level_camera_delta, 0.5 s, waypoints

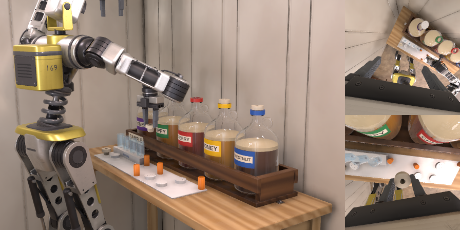R -97 384 1875, 0 100 0, 79 0 -61, 41. L -280 -82 2163, -1 100 0, 77 0 -64, 110. Base. Camera 589, 0 18 98, 100 1 0

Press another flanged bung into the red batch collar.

R623355522500511500491 L500500500 B500500500
